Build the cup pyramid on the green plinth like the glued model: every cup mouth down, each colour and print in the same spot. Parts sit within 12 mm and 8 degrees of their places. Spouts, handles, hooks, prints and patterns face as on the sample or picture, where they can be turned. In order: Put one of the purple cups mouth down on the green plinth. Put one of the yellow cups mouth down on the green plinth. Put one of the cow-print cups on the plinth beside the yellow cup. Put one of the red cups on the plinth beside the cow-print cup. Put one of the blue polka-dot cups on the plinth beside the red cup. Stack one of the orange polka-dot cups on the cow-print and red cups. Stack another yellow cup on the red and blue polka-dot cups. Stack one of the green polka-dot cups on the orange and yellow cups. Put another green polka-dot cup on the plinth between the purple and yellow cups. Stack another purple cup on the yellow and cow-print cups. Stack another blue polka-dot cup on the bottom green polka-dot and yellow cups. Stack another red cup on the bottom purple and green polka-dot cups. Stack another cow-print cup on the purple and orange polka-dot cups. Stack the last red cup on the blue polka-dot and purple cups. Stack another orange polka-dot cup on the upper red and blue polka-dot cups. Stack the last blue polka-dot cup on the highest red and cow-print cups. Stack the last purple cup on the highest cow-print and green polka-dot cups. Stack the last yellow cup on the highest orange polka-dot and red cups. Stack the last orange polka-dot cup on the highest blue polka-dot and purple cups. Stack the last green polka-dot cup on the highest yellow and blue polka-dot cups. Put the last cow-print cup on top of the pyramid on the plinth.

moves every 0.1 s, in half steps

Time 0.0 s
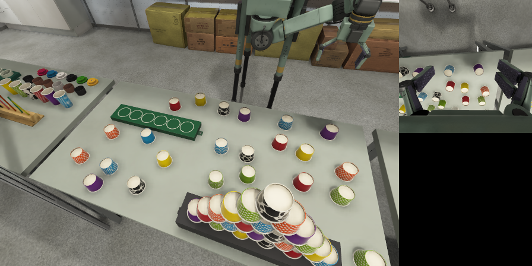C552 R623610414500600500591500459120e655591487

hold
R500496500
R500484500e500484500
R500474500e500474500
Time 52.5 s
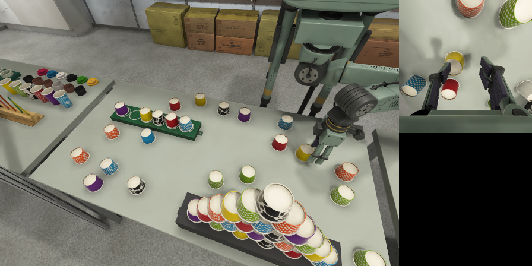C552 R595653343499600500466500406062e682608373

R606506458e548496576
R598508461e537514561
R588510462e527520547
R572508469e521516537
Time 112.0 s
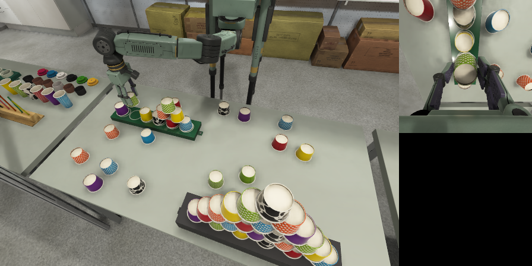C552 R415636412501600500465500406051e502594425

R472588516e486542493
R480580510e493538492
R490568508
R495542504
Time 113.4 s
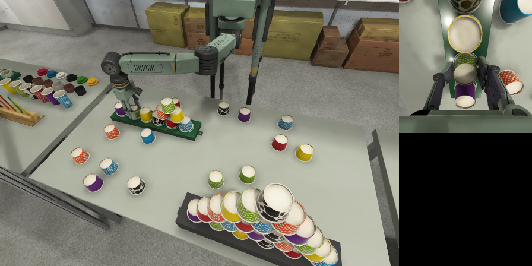C552 R411658414501600500466500406051e500605423

R500504500
hold
hold
R500496500
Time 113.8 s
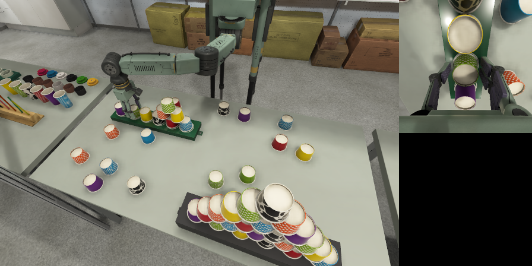C552 R411659414501600500466500406062e500605422

R500476500
R496456501
R481452507e481474516
R463464515e460478525
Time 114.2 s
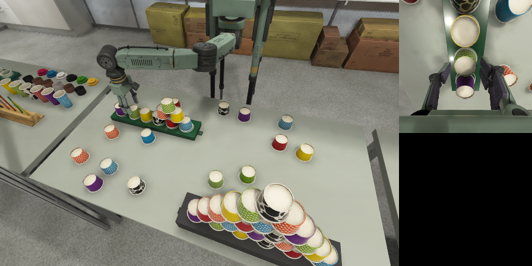C552 R409652415500600500466500406062e498602424

R444478522500500500500
R435488526
R439500525
R446504522499500503500
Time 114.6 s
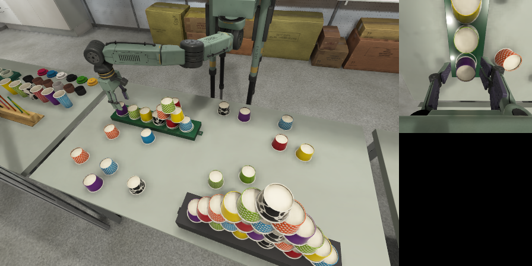C552 R397649420501600500466501406062e485601431

R467506513
R486506503
hold
hold
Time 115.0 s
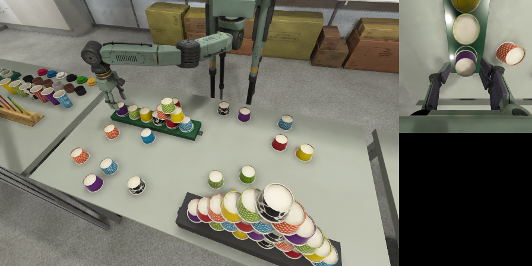C552 R393650421500600500466500406062e481603433

hold
R500508500
R499518498
R499528498e503506497
R499530498
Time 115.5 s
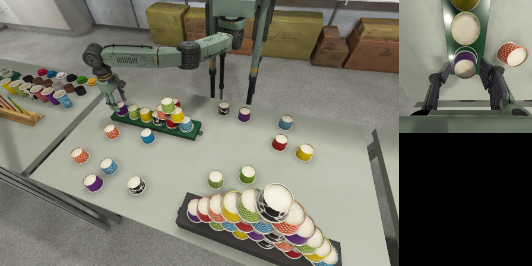C552 R393653421500600500466500406062e482604433

R500528500
R500522500
R500514500
R500506500
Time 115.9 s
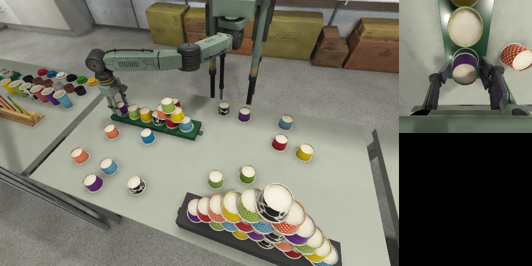C552 R393658421500600500466500406062e482606432

hold
R500502500
R500500500500500500488
hold
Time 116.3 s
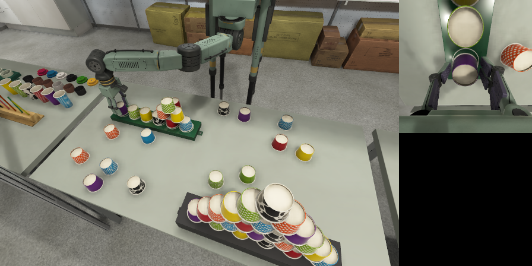C552 R393659421500600500466500406061e482606432

R500500500
hold
hold
hold
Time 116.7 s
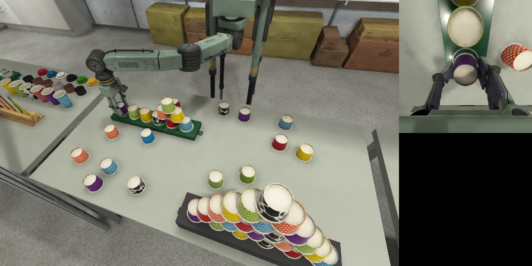C552 R393658421500600500466500406053e482606432

R500500500
R502496499
R504492499
R507492497
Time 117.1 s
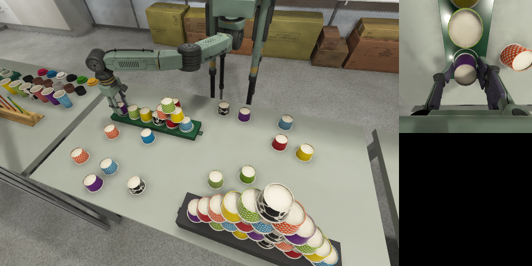C552 R393657421500600500466500406051e483606432

R511498496
R509504496
R504508499
R500508500
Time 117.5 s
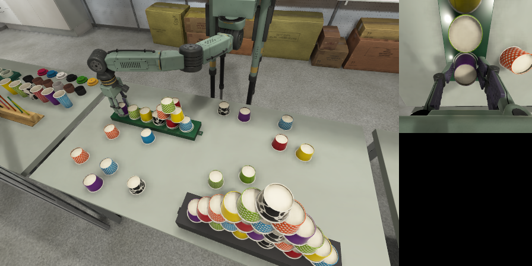C552 R395658420500600500466500406050e484606431

R500506500500500500511
hold
hold
hold
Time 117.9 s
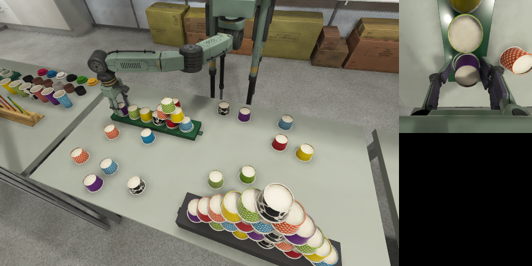C552 R395659420500600500466500406061e484606431

R500496500
R500476500
R503456501
R520448503e516470496
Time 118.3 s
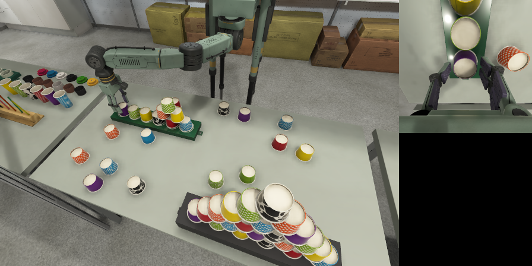C552 R395653420499600500466500406061e484604431

R543454504e538466483
R571464506e573470467
R590474509502500499500e590478460
R606484512e602484459
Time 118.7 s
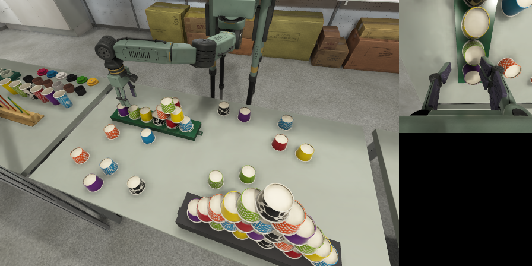C552 R410646422499600500466499406061e497598425

R615488512e611486464
R618496511e615490471
R620500510e616494477
R620504510e616498484
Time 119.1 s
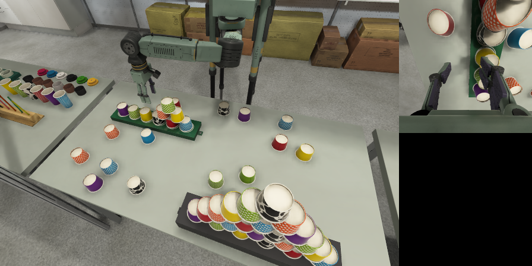C552 R431645424499600499466499406061e521596419

R617506507e611502492
R618508504e614504500
R618508500e614510506
R620508493e617512513
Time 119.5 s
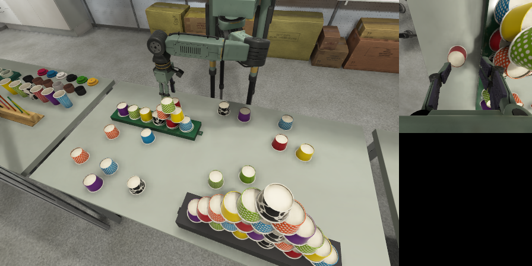C552 R455646425499600499466499406061e545596419

R620510488e616518520
R620510482e613520528
R616512482e611522535
R614512478e605524542
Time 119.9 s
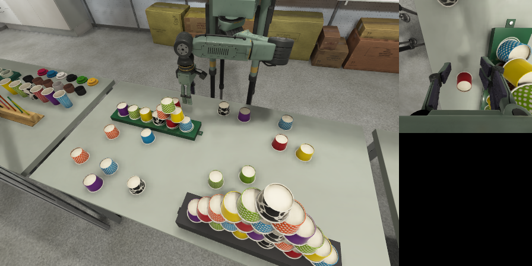C552 R482649422499600500466499406061e569600424

R617512475e606528550
R614510472e597530554
R615512471e594524563
R614512472e587492577
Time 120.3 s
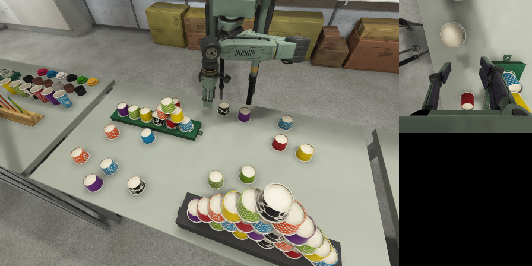C552 R506651416499600500466500406061e590606436

R615512471e579492580
R615510469e572508577
R611512471e560524569
R603514472e548526561
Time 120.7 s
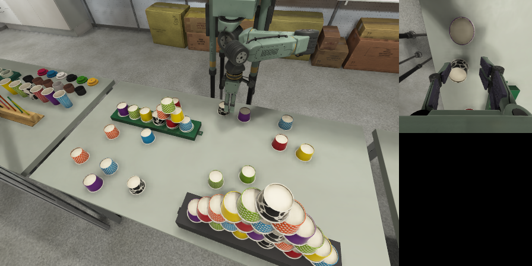C552 R526653411499600500466500406061e606608452

R595512475e542508561
R578512480499500498500e528482553
R557510486e518480540
R531508492
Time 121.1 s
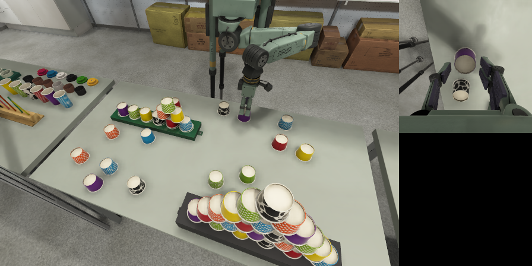C552 R543656407500600500466500406061e613607463

R509506496
hold
R498502501
hold
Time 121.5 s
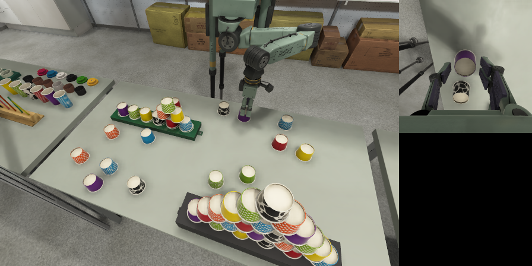C552 R544657406500600500466500406061e613608464

hold
R500508500
R501518502
R501528502
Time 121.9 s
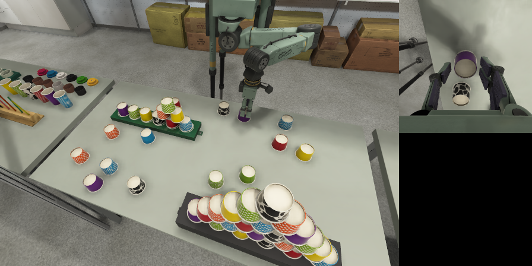C552 R544659407500600500466500406061e613609464

R500530500
R500528500
R500522500
R500514500
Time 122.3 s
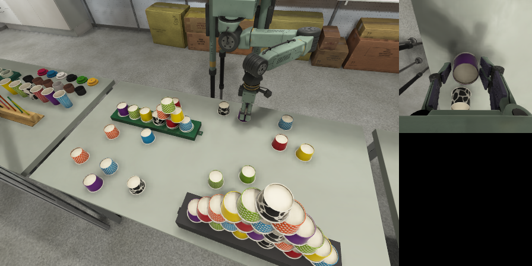C552 R544664407500600500466500406061e614612464

R500508500
hold
hold
R500500500500500500489
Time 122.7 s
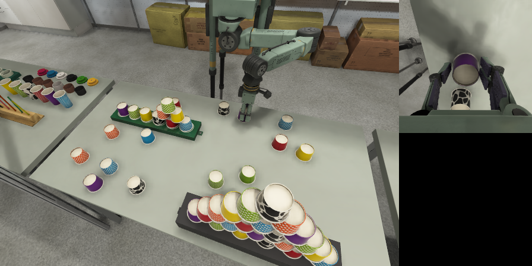C552 R544665407500600500466500406061e614612464

hold
hold
hold
R500498500
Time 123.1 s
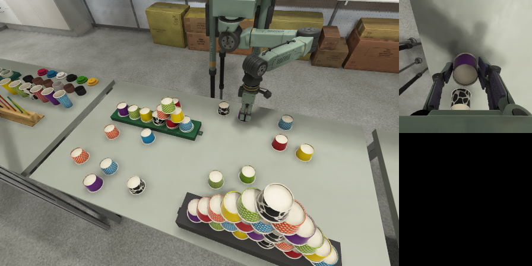C552 R544665407500600500466500406053e614612464

R500490500
R498480501e498484501
R483466500e492474490
R464452501e482466477
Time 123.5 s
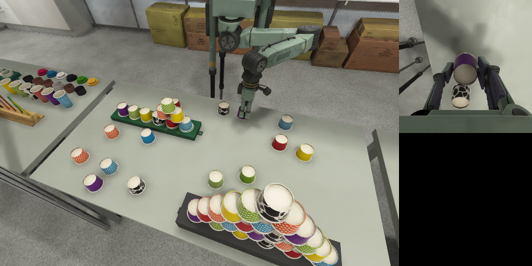C552 R543661407500600500466500406051e613610463

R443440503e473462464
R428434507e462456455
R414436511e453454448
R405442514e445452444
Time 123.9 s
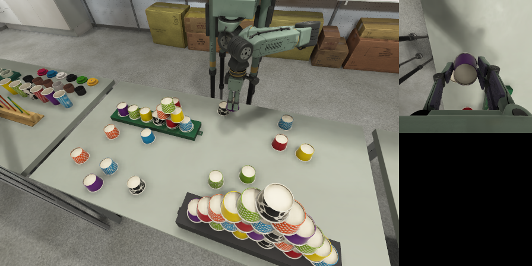C552 R529648408500600500466500406051e606601455

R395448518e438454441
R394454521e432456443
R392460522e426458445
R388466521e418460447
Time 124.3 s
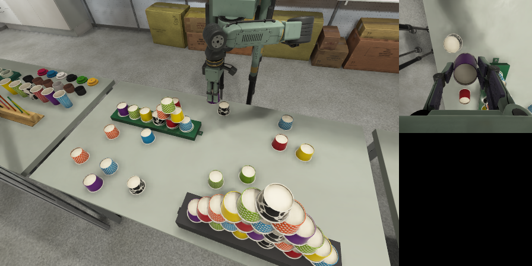C552 R508638412500600500466500406051e591591443

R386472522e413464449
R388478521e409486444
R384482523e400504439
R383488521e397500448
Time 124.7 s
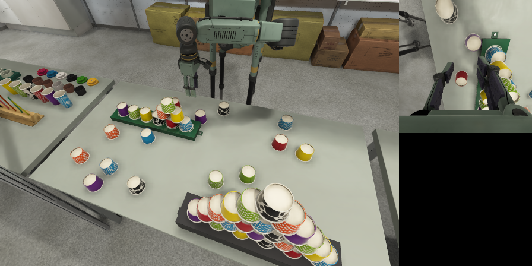C552 R481633417501600500466500406050e572587431

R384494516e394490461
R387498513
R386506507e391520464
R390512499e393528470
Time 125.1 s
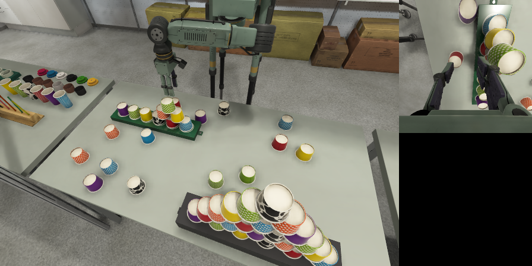C552 R461633419501600500466500406050e549587423

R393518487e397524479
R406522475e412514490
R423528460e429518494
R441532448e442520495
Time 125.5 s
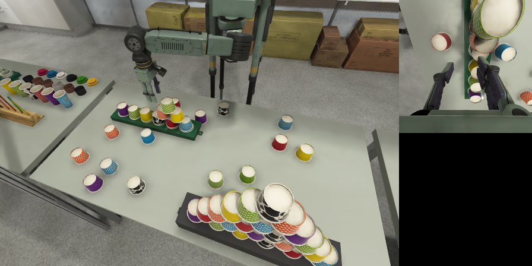C552 R439638414501600501466501406050e529591420

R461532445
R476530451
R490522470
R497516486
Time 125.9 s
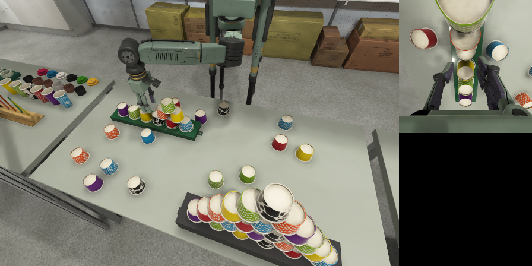C552 R434643406500600501466501406050e523595419

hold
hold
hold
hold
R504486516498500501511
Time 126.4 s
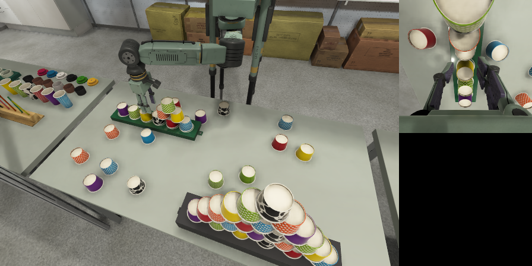C552 R435644406500600500466500406050e523596419

R510470535
R523462553500500500500e526472507
R539466560e542472507
R561478560e561478506
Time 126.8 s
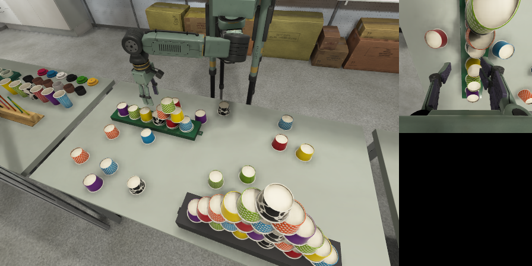C552 R439637415500600499466499406061e528591420

R579492552e579490503
R592508536e591504502
R601520522e604512506
R608534502e608522511
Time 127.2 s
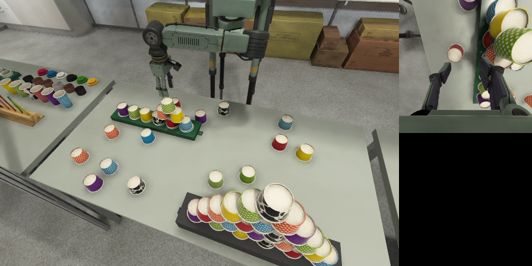C552 R457638423499600499466499406061e547591421

R607540483e605528514
R605544462e602536517
R597544452e592538521
R590546445e580540522
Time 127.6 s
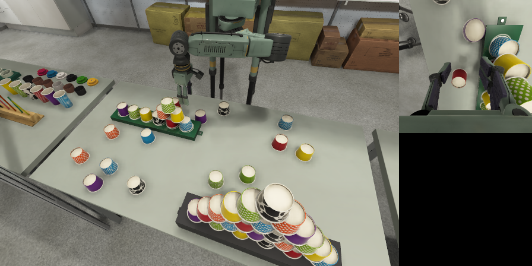C552 R478647417499600500466499406061e568598425

R577542445e565536522
R562538451e548528517
R545530462
R522518478
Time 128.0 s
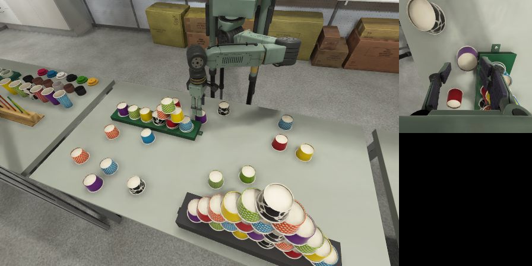C552 R491654407499600500466500406061e579604429

R506510493
R497504499
hold
hold
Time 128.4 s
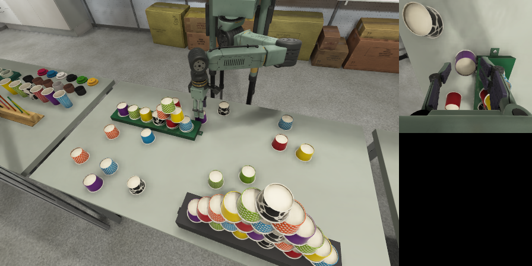C552 R492656406500600500466500406061e579605429

hold
R500508500
R502518499
R502528499
R502532499
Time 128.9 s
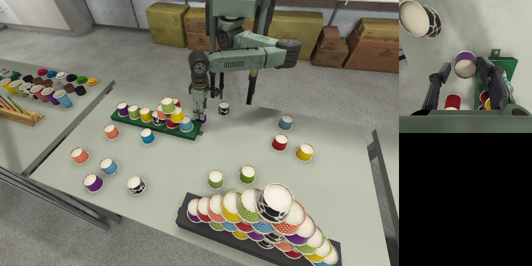C552 R492659406500600500466500406061e580607428

R500528500
R500520500
R500512500
R500508500
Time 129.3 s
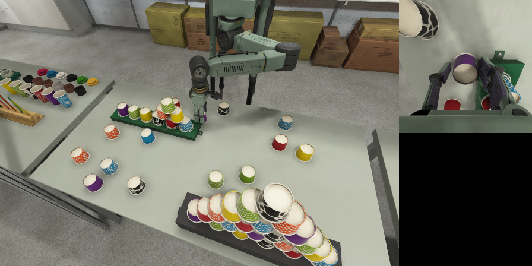C552 R492664406500600500466500406061e580609428

hold
hold
hold
R500502500500500500489
hold
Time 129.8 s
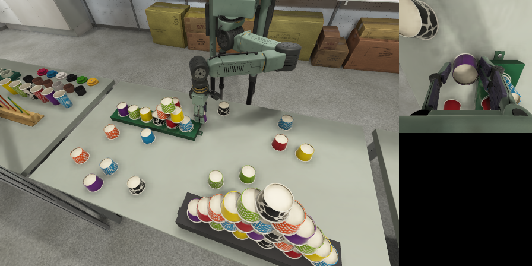C552 R492664406500600499466499406060e580609428

hold
R500504500
hold
hold
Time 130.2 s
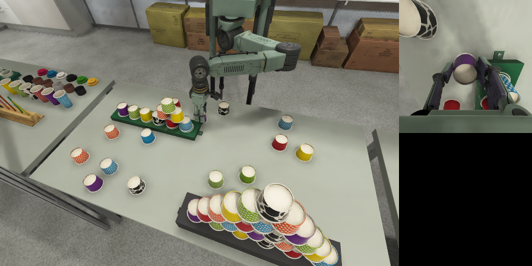C552 R492664406500600499466499406053e580609428

R501500502
R501492502e496486501
R493478509
R481464523
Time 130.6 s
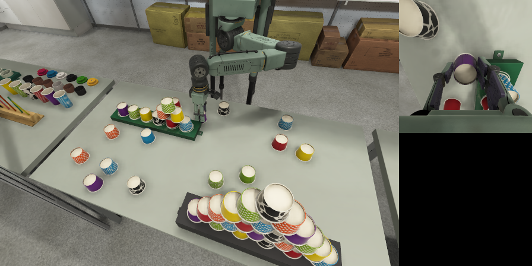C552 R492662407500600499466499406051e580607428

R461454537
R444450544
R428448546e435460478
R415444547e419456476
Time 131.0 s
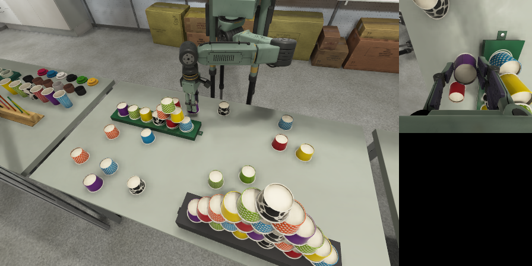C552 R482652415500600499466499406051e571601425

R406444540e407458477
R400448531e399464480
R399456517e400466486
R400462503
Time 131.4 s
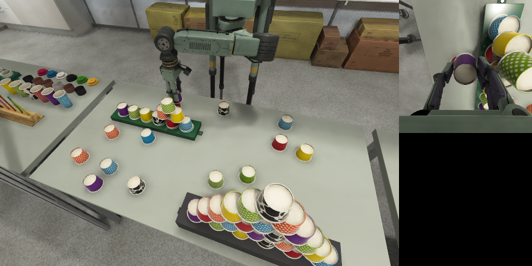C552 R462641421500600500466500406051e551593421

R403470485
R410480469
R421494454e422500499
R435510446e435510498
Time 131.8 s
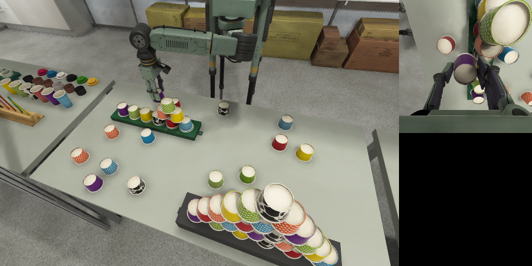C552 R445636418500600500466500406051e531591420

R451522442e452516498
R468532448e468520496
R484528461
R494520479
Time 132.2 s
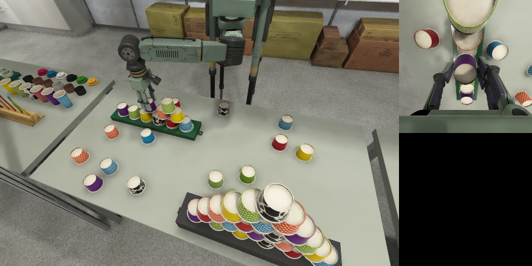C552 R435641406500600500466500406051e523595419

R500512494
hold
hold
hold
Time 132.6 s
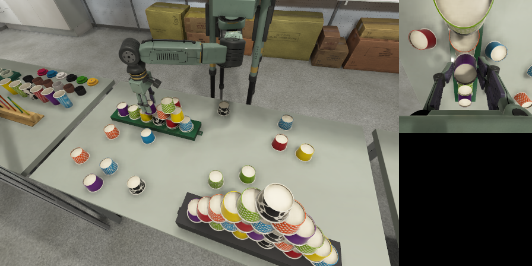C552 R435643405500600500466500406051e523596419

R500508500
R498518501
R498518501
R500512500500500500511
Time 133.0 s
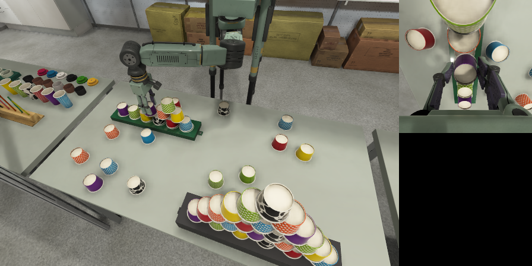C552 R435645405500600499466499406051e523597418

R500506500
hold
hold
R501496502
